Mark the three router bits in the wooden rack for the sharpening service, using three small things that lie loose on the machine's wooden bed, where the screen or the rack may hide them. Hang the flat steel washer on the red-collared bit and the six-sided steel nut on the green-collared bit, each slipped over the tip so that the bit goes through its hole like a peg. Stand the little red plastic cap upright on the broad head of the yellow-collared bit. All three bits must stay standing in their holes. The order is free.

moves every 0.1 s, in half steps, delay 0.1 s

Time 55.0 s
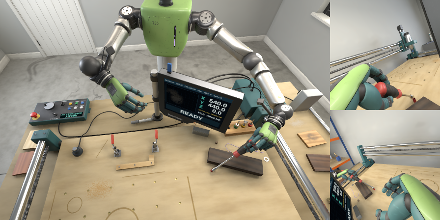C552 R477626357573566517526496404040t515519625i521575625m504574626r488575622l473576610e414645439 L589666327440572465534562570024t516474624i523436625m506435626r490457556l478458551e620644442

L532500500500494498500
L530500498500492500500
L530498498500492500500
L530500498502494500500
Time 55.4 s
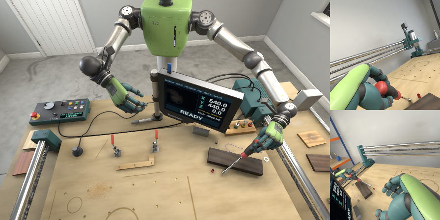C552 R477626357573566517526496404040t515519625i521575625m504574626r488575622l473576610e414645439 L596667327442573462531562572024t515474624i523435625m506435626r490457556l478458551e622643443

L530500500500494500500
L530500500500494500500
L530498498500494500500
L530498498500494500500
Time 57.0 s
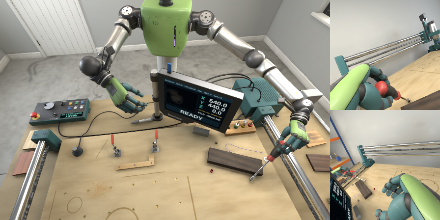C552 R477626357573566517526496404040t515519625i521575625m504574626r488575622l473576610e414645439 L623666325450573453518562577024t514474624i523436625m506435626r490457556l478458551e621640441

L524498500500494498500
L520498500500494500500
L514500500
L508500500
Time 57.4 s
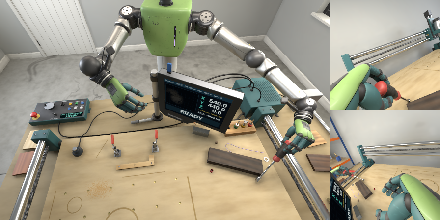C552 R477626357573566517526496404040t515519625i521575625m504574626r488575622l473576610e414645439 L627666325453573451515561578024t514474624i523436625m506435626r490457556l478458551e621639441

L504498500
hold
hold
hold
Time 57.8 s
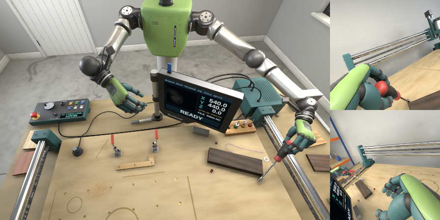C552 R477626357573566517526496404040t515519625i521575625m504574626r488575622l473576610e414645439 L628666325453573451515561578024t514474624i523436625m506435626r490457556l478458551e621639440

L500496500
L498490500t502484496i500507498m499509496
L494482500
L486476502
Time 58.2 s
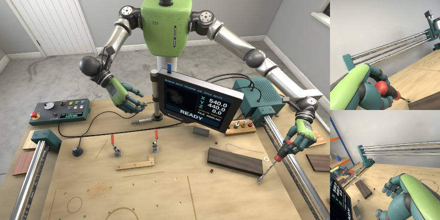C552 R477626357573566517526496404040t515519625i521575625m504574626r488575622l473576610e414645439 L627664324453573451515561577023t515474624i524436625m506435625r490457556l478458551e622639441

L468474504500502500500
L450476506500504500500
L428484510498508500500
L412492512498510502500
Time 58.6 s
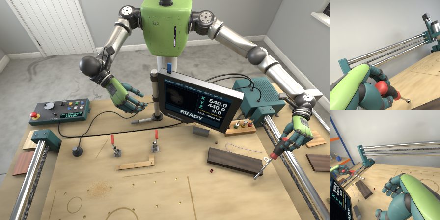C552 R477626357573566517526496404040t515519625i521575625m504574626r488575622l473576610e414645439 L616659326451573453518561577023t515474624i524436625m506436625r490457556l478458551e626638447

L406498514500510502500t502483495i499508498
L406502516500508502500t502482495m500509496
L410506520500508502500t502481495i498509498m500510496
L412508520498510502500i498509497
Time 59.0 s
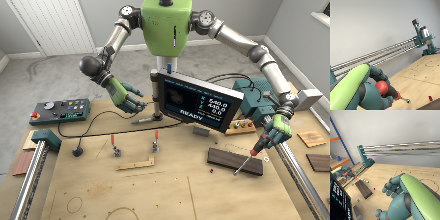C552 R477626357573566517526496404040t515519625i521575625m504574626r488575622l473576610e414645439 L596660329448573456522562576023t515474624i524436626m506435625r490457556l478458551e629639451

L420506518498510502500t502480494
L434504514
L454504510500504500500
L474504506500504500500
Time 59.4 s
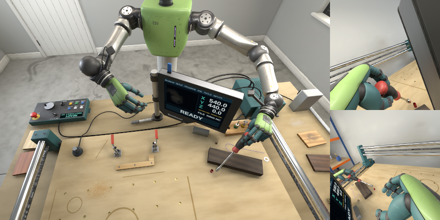C552 R477626357573566517526496404040t515519625i521575625m504574626r488575622l473576610e414645439 L582661333445573458526562574023t515474624i523436625m506435625r490457556l478458551e629639452

L488500502
hold
hold
hold
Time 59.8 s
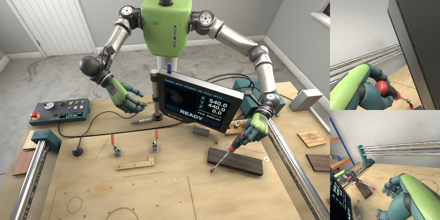C552 R477626357573566517526496404040t515519625i521575625m504574626r488575622l473576610e414645439 L580661333445572459526562574023t515474624i523436625m506435625r490457556l478458551e629640452

hold
L498500500
L494500500
L492502500
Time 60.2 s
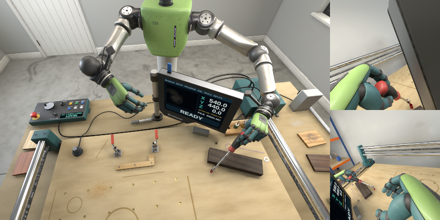C552 R477626357573566517526496404040t515519625i521575625m504574626r488575622l473576610e414645439 L579661333445572459526562574023t515474624i523436625m506435625r490457556l478458551e629640451

L490502498
L490502498500502500500
L492502500
L496504500
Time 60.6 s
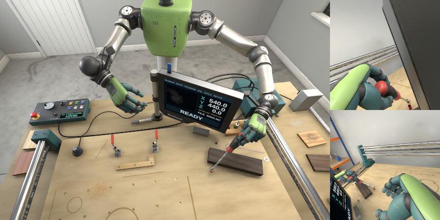C552 R477626357573566517526496404040t515519625i521575625m504574626r488575622l473576610e414645439 L578662333444572459527562574023t515474624i523436625m506435625r490457556l478458551e628640451

L498506500
L500506500
L500506500
hold
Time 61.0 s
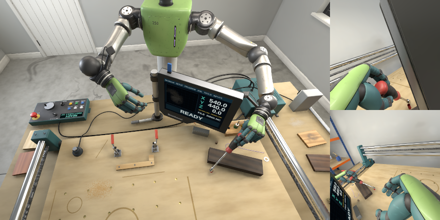C552 R477626357573566517526496404040t515519625i521575625m504574626r488575622l473576610e414645439 L577663333444572459527562574023t515474624i523436625m506435625r490457556l478458551e628641451

hold
L504502500
L506504502
L508506500t501480494i499510497m500511495
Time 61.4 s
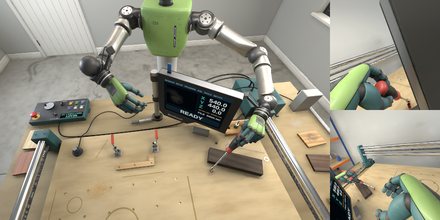C552 R477626357573566517526496404040t515519625i521575625m504574626r488575622l473576610e414645439 L578664333444572459527562574023t515474624i523436625m506435625r490457556l478458551e628641451

L508504500
L504502500
hold
hold
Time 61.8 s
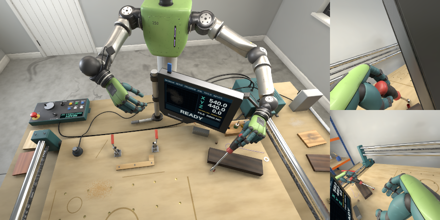C552 R477626357573566517526496404040t515519625i521575625m504574626r488575622l473576610e414645439 L579665333444572459527562574023t515474624i524436625m506435625r490457556l478458551e628641451

hold
Rt500498500i500502500m500502500r500502500l500502500 L500494500
L500488500
Ri500501500 L498478500
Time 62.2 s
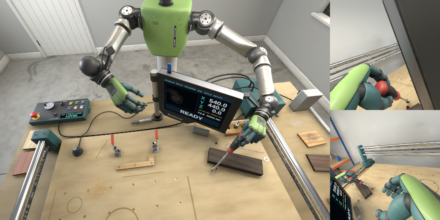C552 R477626357573566517526496404043t515518625i521576625m504576626r488576622l473578610e414645439 L579664333444573459527562574023t515474624i524436625m506435625r490457556l478458551e628641451

L496468500500504500500
L488454500500508498500
L478444500502514496500
L466436500502520492500
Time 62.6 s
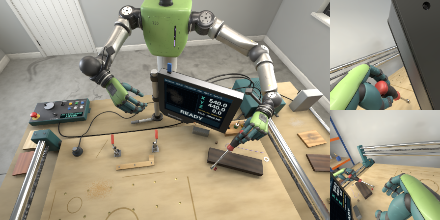C552 R477626357573566517526496404044t515517625i521576625m504576626r488577622l473578610e414645439 L576655333443574463532561572023t515474624i524436625m506435625r490457556l478458551e628637449

L452430502502526490500
L440432506502528488500
L432434508500528488500
L424440514498526488500
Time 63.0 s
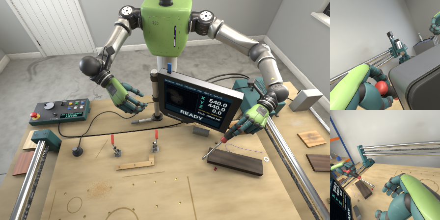C552 R477626357573566517526496404044t515517625i521576625m504576626r488577622l473578610e414645439 L564640334444579475551557564023t515474624i524436625m506435625r490457556l478458551e623630440

L422448520498524488500
L420456526496522488500
L420466530494520490500
L416472536492518492500
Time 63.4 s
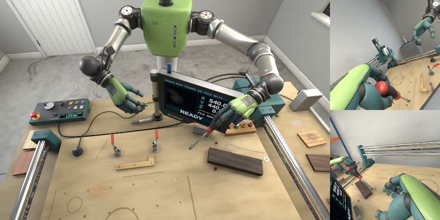C552 R477626357573566517526496404044t515517625i521576625m504576626r488577622l473578610e414645438 L546631340448583482566553553023t515474624i524436625m506435625r490457556l478458551e618626434

L414476540492518492500
L414478542492518492500
R502502500 L414480544490518492500
R510502498498498498500 L416482544490516494500
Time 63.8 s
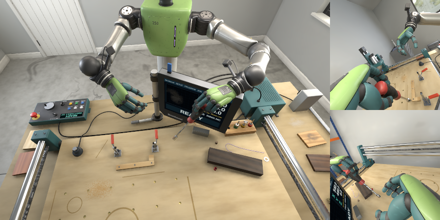C552 R477626357573566517526496404044t515517625i521576625m504576626r488577622l473578610e414645439 L528626349451586483576551540023t515474624i524436625m506435625r490457556l478458551e615623431

R520502498498498496500 L420486544492516494500
R536504496498498494500 L430486538492514496500t502480495
R552504494498498492500 L442488532494512496500
R560504492498496490500 L460494520496508498500
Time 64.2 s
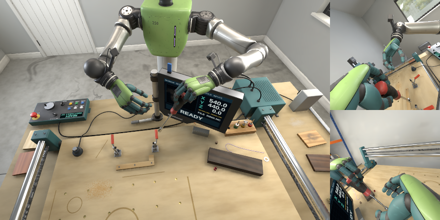C552 R485626356575563518528493404044t515517625i521576625m504576626r488577622l473578610e418647437 L512624357453587483582550529023t515474624i524436625m506436625r490457556l478458551e610621427

R554506494498496492500 L476496512498504498500
R542504496498498494500
R528502498498498496500 L498498502500502500500
R514502498 L500500500
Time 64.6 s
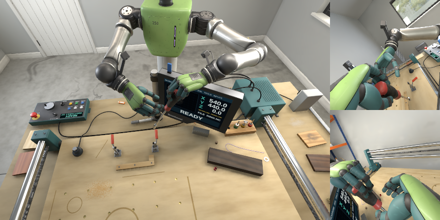C552 R494627356578560519530491405044t515517625i521576625m504576626r488577622l473578610e424648436 L509623359454587483583549526023t515474624i524436625m507436625r490457556l478458551e609621426

R504502498500500498500
hold
hold
R502502502
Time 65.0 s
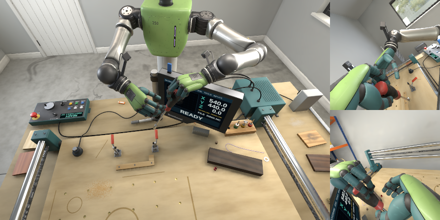C552 R495627355578559519530490405044t515517625i521576625m504576626r488577622l473578610e424648436 L509623359453587484583549526023t515474624i524436625m507436625r490457556l478458551e609621426

R506508502
R512514504
R518518504
R522520506 Lt503480494
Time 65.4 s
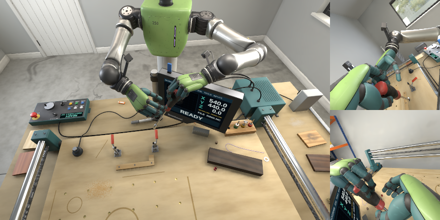C552 R497630356578559519530490405044t515517625i521576625m504576626r488577622l473578610e425650437 L509623359453587484583549526023t515474624i524436625m507436625r490457556l478458551e609621426

R522522506
R520518504
R514512502
R508508502
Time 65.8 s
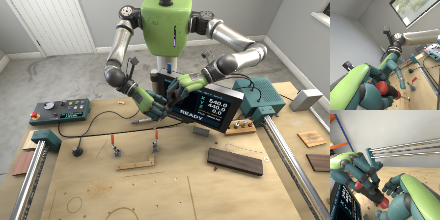C552 R501634357578559519530490405044t515517625i521576625m504576626r488577622l473578610e427653437 L509623359453587484583549526023t516474624i524436625m507436625r490457556l478458551e609621426

R504504502
hold
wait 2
Rt500506500i500495500m500494500r500495500l500497500
hold
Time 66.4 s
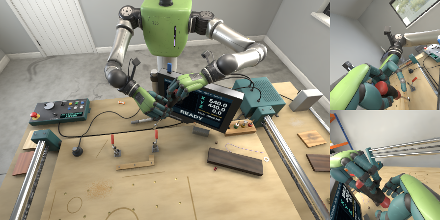C552 R502634357578559519530490405044t515517625i521576625m504576626r488577622l473578610e427653438 L509623359453587484583549526023t516474624i524436625m507436625r490457556l478458551e609621426

Rt500506500r500495500
Rt500505500i500496500m500494500r500494500l500497500
Rt500505500i500496500m500494500r500495500l500497500
Rt500505500i500496500m500494500r500494500l500496500
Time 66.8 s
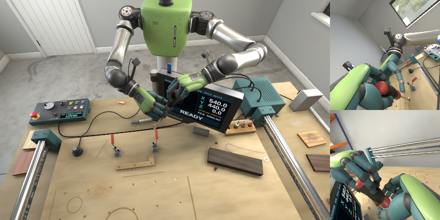C552 R502634357578559519530490405030t515524625i521570625m504569626r488569622l473574610e427653438 L509623359453587484583549526023t516474624i524436625m507436625r490457556l478458551e609621426

Rt500505500i500496500m500494500r500494500l500496500
Rt500505499i500496500m500499499r500494500l500496500
Rt500500499i500495500m500500499r500494500l500495500
Rt500504499i500499500m500497499r500497500l500492500
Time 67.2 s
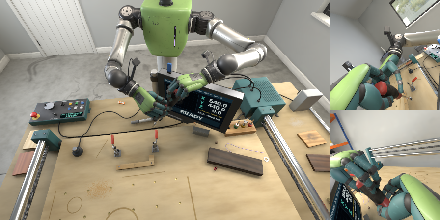C552 R502634357578559519530490405023t515528625i521567626m504565626r488562622l473569610e427653438 L509623359453587484583549526023t516474624i524436625m507436625r490457556l478458551e609621426

Rt501508498i500497499m500495499
Rt501513497i500495498 Lt500484496i498507498m499508497
hold
Rm501495498r500499500l500499500
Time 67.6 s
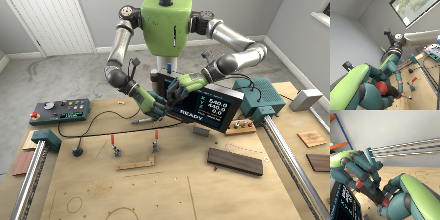C552 R502634357578559519530490405021t515530624i521566625m504565626r488560622l473562610e427653438 L509623359453587484583549526023t516474624i523436625m506435625r490457556l478458551e609621426

Li499508498
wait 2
Lt500492498i500504499m500504498
Lt500501500i499500500m500501500
Li500499500m500499500
Lt500501500i500498500m500498500
Lt500501500i500498500m500498500
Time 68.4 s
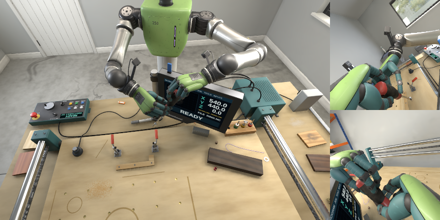C552 R502634357578559519530490405021t515530624i521566625m504565626r488559622l473561610e427653438 L509623359453587484583549526027t516476624i523434626m506434626r490457556l478458551e609621426

Lt500503500i500497500m500497500
Lt500508500i500491500m500491500r500502503l501502503
R500500500 Lt500507500r500503504l500501503
Lt500504500r500502507l501502506
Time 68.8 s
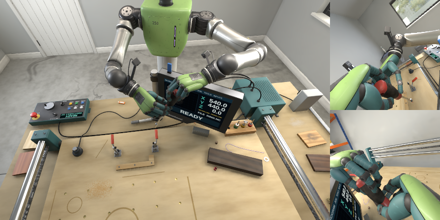C552 R502634357578559519530490405021t515530624i521566625m504565626r488559622l473561610e427653438 L509623359453587483583549526038t515480624i524428626m506428626r490458557l478459552e609621426

Ll500501503
Lr500501503
Lr500500502l500500502
Lr500500502
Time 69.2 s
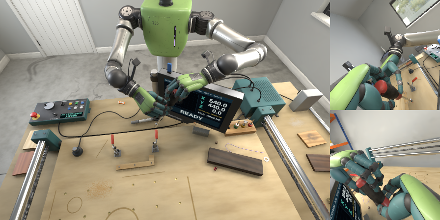C552 R502634357578559519530490405021t515530624i521566625m504565626r488559622l473561610e427653438 L509623359453587484583549526044t515483624i524424626m506424626r490460564l478460557e609621426

Lr500500502
Lr500500502l501500502
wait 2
L502494502t500505500i500495500m500495500
L506488502t500508500i500492500m500492500
L512478504
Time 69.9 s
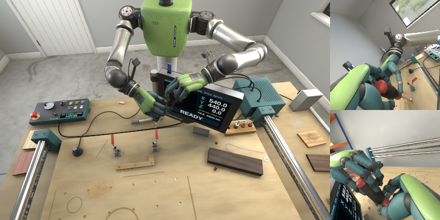C552 R502634357578559519530490405021t515530624i521566625m504565626r488559622l473561610e427653438 L509622359453587484583549526048t515485624i524422626m506421626r490460566l479460559e609620426

L518466506
Rt501510498m500494498 L524456508
L528452508
L526454508
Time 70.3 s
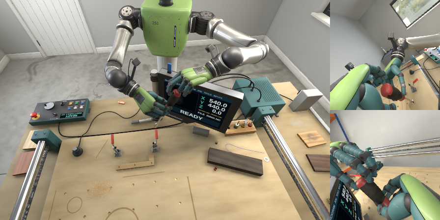C552 R502634357578559519530490405021t515529624i521566625m504565626r488559622l473561610e427653438 L514615361453587483583549526059t515490624i524416626m506416626r490460566l479460559e611617427

L520460508
L514474506
L508484502
L504494500
